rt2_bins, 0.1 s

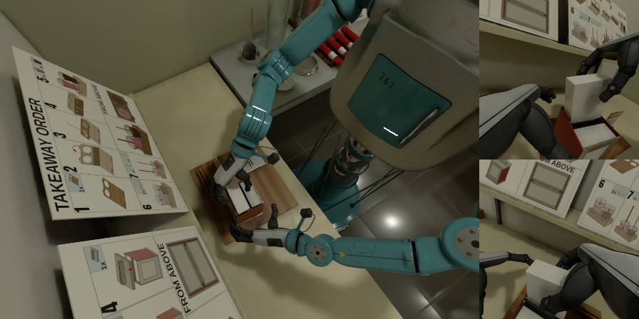R 565 -86 212, 3 35 -94, 98 -17 -3, 63, tips 15 8 125, 21 85 126, 4 85 125. L 551 -18 142, -15 -81 -57, -98 19 0, 96, tips 16 24 116, 21 -117 117, 4 -118 118. Base. Camera 671 111 883, -24 -37 -90, -81 58 -2

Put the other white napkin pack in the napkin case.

0 129 130 130 122 130 128 90 128 128 128 128 128 128 128 128 128 128 128 128 128 128 128 0 128 128 128 128 128 128 128 128 128 128 128 128
